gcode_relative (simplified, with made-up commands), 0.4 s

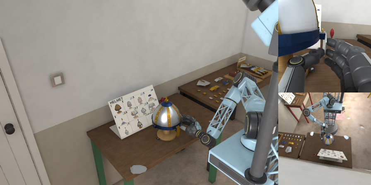R 677 -77 91, 100 -8 1, -8 -100 2, 0, tips 0 -12 176, 30 12 178, 0 11 179, -30 10 179. Base. Camera -408 1005 1200, 73 -48 -49, -57 -82 -6

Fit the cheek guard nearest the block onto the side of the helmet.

G91 G1 X0.0 Y0.0 Z0.0 A0.0 B0.0 C0.0 S21.2
M100 (thumb) 0.0 -14.3 0.4
M100 (index) 0.0 11.9 0.2
M100 (middle) 0.0 10.8 0.2
M100 (ring) 0.0 11.8 0.1
